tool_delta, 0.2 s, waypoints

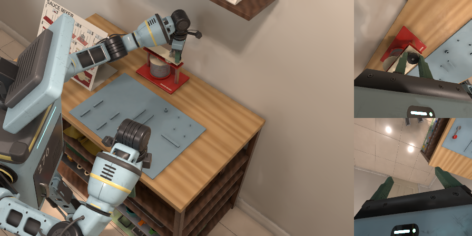R -71 1052 635, 0 100 0, 15 -1 99, 110. L 68 1269 1409, 0 100 -1, -20 -1 -98, 29. Base. Camera 1450, 4 77 63, 100 -5 0

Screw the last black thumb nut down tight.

R500500500 L500500500500500500490 B500500500
